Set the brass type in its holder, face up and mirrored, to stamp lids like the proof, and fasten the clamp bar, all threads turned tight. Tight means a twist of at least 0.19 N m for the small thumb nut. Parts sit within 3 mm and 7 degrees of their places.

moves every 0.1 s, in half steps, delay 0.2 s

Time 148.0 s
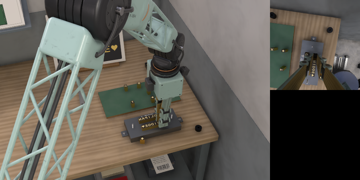C545 R525759471500600500530500405015e484593396

hold
R500494500
R499482503
R494474516500490500505
R482476549500466500500
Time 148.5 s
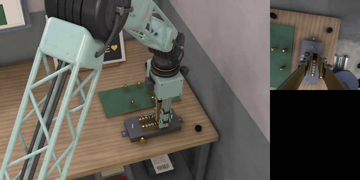C545 R525758471500600500530500405021e484593396

R471484578499446498500
R465492594499434498500
R461498599500430500500
R461502602501430502500
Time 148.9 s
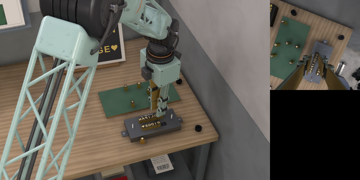C545 R521753483500600500556500417026e481594399

R462504604503430501500
R461502602503430501500
R461502599503430501500
R464504595504434499500
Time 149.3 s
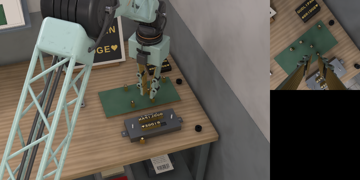C545 R513753505500600498590499457026e477604412

R471508581504444499500
R480512555504462499500
R490514531504478502500
R496508512
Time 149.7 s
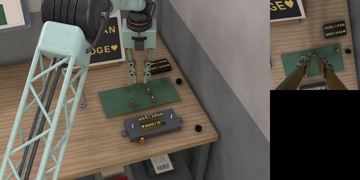C545 R506754524501600498600499502026e472615424

hold
hold
hold
R500500500502500499500
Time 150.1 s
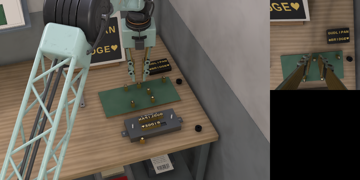C545 R505755526500600499600500508026e472618427

hold
R500506500
R502516499
R502524499
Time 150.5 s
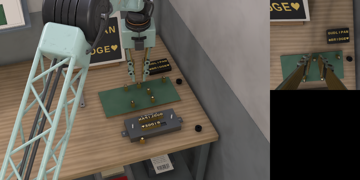C545 R505755526500600500600500508026e472618426

R500524500500500500474
R500516500
hold
hold
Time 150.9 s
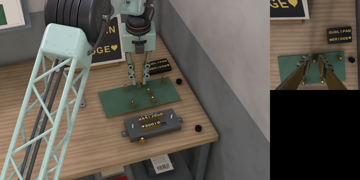C545 R505760526500600500600500508022e473619427

R500498500
R500486500
R501468497500502500500
R510454476500518500500
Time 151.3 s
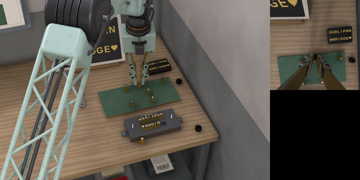C545 R505760526500600500600500508015e473619428

R523448448500536500500
R535460420499554503500
R542482403499568503500
R548500397497574502500
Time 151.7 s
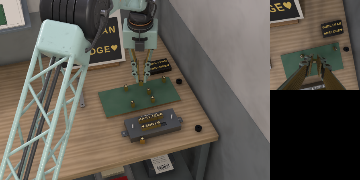C545 R508750519501600501599499489015e473612422

R547500395496574501500
R547500395496574501500
R547500395496574501500
R544500402496570501500
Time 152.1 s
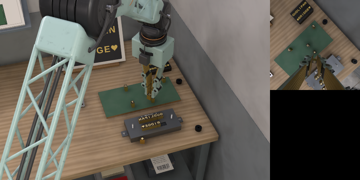C545 R518750497500600502579501438015e478600408

R541502411496564501500
R530506434494548499500
R519512458494530499500
R508510483494514499500
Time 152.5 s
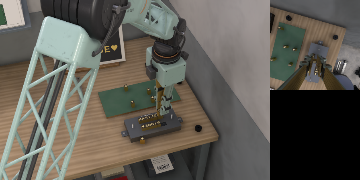C545 R527750476499600502539502408015e482592395

R504504495
hold
hold
hold
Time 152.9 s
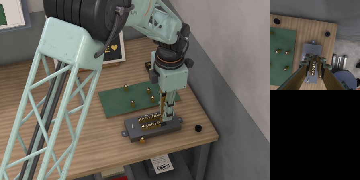C545 R528751472500600500530500405015e484591394

hold
hold
R497500499
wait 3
R502504499499500498500
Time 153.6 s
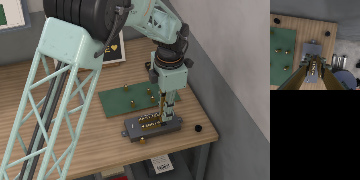C545 R528752472500600500530500405015e484591394

R503508501
R501516502497500499500
R500522500
R499524498
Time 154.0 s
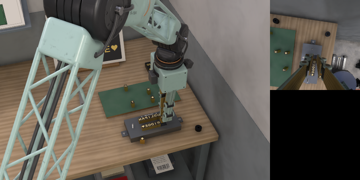C545 R528753472501600499530499405015e484592395

R499518498
R497512499
R497508499
R499506498
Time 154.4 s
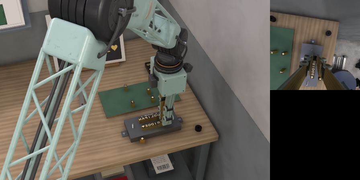C545 R528757472500600498530498405015e485594397

R499506498
hold
hold
hold
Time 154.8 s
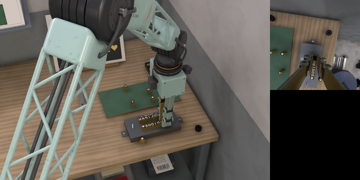C545 R528759472501600498530498405015e485594397

R500500500500500500510
R500500500500500500506
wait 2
R499492498
R499478498500502500500
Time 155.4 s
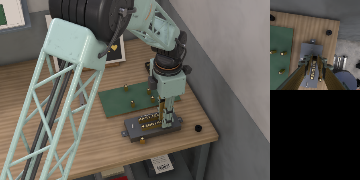C545 R528759472501600498530498405021e485595397

R489470491500522500509
R475474478500554500500
R466484468502574499500
R462492463502580499500
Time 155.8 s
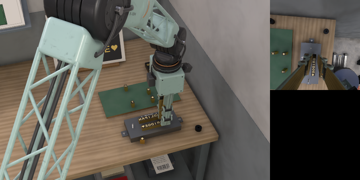C545 R526754471501600499518498402027e484592395

R464498462500578500500
R466500465499578503500
R466500465499578503500
R463504464500578500500
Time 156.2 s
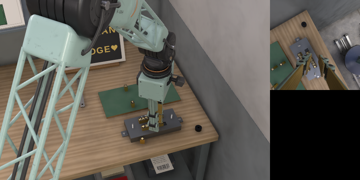C545 R518753463501600500460500408030e478586389

R463510464500578500500
R468516468499568503500
R479522480499546503500
R489520491498524501500
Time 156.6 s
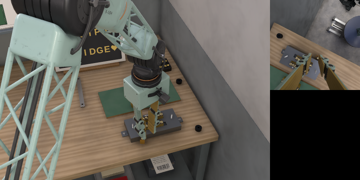C545 R511754455501600501416501445030e474582385

R496512498498508501500
hold
hold
hold
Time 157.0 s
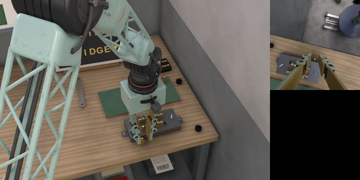C545 R509758453501600500408501460030e474582386

R502510499
R502520499
R500526500
R500524500500498500500
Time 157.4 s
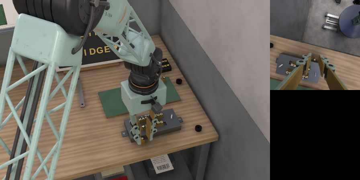C545 R509759453500600500409500460030e474583386

R500514500
R500504500500500500470
hold
hold
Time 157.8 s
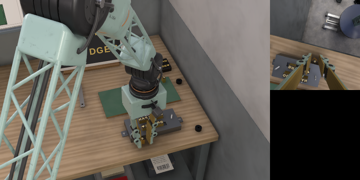C545 R509763453500600500409500459030e476585389

hold
hold
hold
R500498500
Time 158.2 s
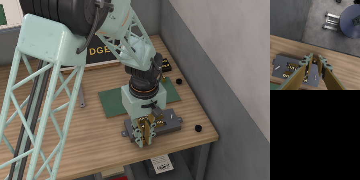C545 R509763453500600500409500459018e476585389

R500486500
R497470499
R489444498
R477430494500496500500
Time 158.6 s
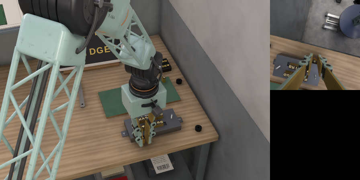C545 R509761453500600500409500459018e476584388

R448448487500472500500
R423484483498446501500
R424510484498438501500
R446516489498446501500
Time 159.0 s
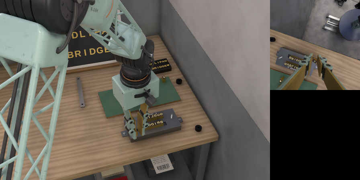C545 R501750451501600501416501446018e469577380

R468524493498462504500
R483532497498478504500
R494536499
R499536498501498502500
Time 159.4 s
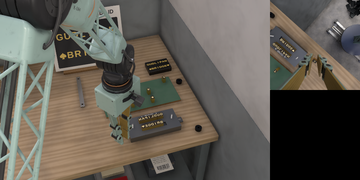C545 R490754449501600500439500421018e462576381

R500532500
R500524500
R500516500
R500512500
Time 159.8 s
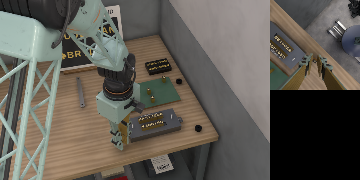C545 R490761449500600500441500419018e465580386

hold
hold
R500500500500500500510
hold
hold
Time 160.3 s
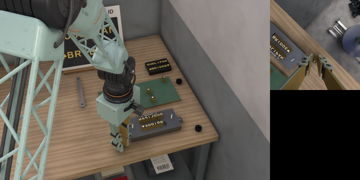C545 R490763449500600500441500419018e465581387

hold
hold
R500488500
R500474500500502500500
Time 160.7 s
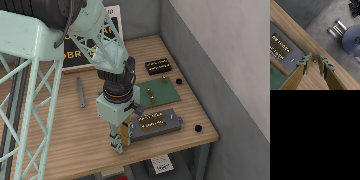C545 R490763449500600500441500419028e465581387

R498456497500520500500
R498450497500542500497
R497468495500560500500
R497498495500566500500
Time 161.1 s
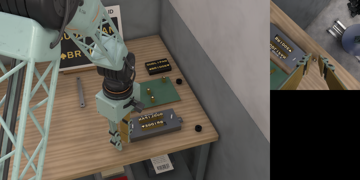C545 R490758449500600500436500423028e464578384

R496522498498548501500
R498524497498524501500
R500518500500508500500
R500506500500502500500
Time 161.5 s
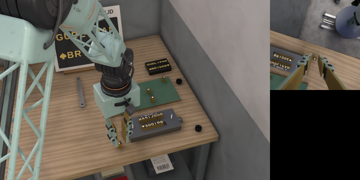C545 R489755448500600500410500456025e463577382

R500500500
hold
hold
R500510500
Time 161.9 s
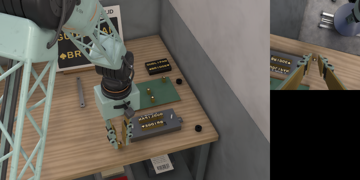C545 R489758448500600500408500460025e463578383

R500520500
R500524500
R500520500500500500475
R501512502
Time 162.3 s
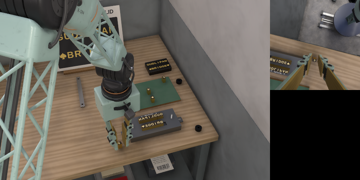C545 R489760448500600500409500460025e464579385

hold
hold
hold
hold
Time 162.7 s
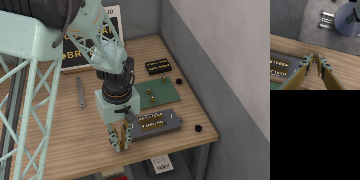C545 R489763448500600500409500460015e465580387

R499498498
R500486500
R501468502500498500500
R513446508500488500500
R529434517500474500500
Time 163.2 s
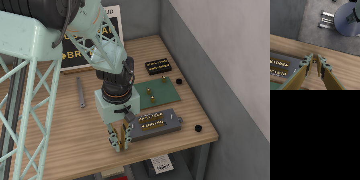C545 R489762448500600500409500460015e464580386

R548452528500452500500
R563480539500436500500
R573498547500430500500
R575500546501428497500
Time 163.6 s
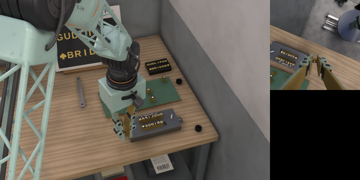C545 R494750451500600500419500442015e465576380

R577502544502426496500
R574502544502426496500
R575502546503426498500
R574502544503428498500
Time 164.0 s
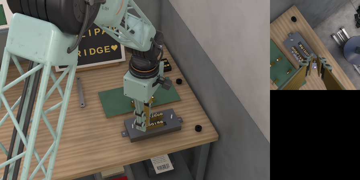C545 R510749461499600499461499408015e474582386

R570504542502432496500
R554508533502446496500
R535512522501466497500
R517510510502484496500
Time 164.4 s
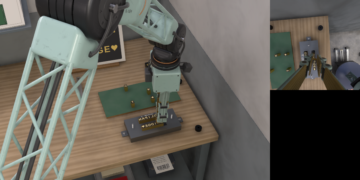C545 R526750470499600500514500401015e483589392

R505504504503494498500
hold
R499500498500500500500
hold
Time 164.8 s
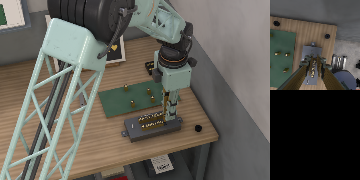C545 R531751473500600500530500405015e485592394

R500500500
R500502500
R500508500
R500516500
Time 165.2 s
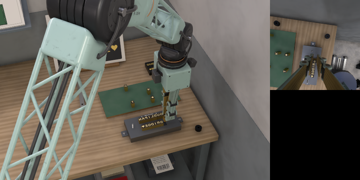C545 R531751473500600500530500405015e485592394

R499522498
R497522499
R498518501
R500512500
